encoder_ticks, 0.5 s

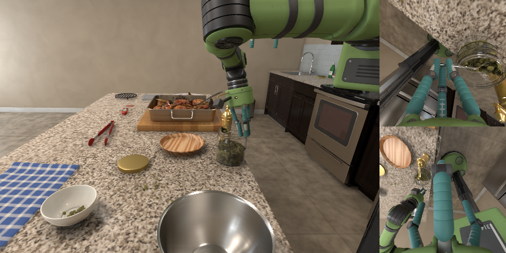R joints 108 15 -79 94 -71 104 -97, 413 1 404, 0 0 -100, 0 -100 0, 102. L joints 90 57 -111 123 94 -81 -9, 315 222 146, -29 2 -96, 91 30 -28, 15. Torso joints 918. Camera 17 795 403, 65 -67 -36, -72 -69 1
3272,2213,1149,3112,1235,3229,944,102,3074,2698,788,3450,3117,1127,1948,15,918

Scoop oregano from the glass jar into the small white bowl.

3272,2213,1149,3112,1235,3229,944,102,3068,2876,759,3614,2855,1224,1753,0,918
